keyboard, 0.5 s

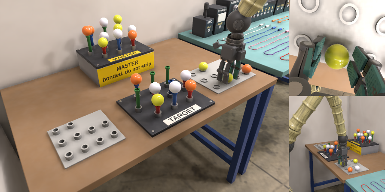R 338 484 842, 0 100 0, 83 0 56, 54. Camera 514, -2 56 83, 100 4 0

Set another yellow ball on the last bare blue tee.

> f4 x22
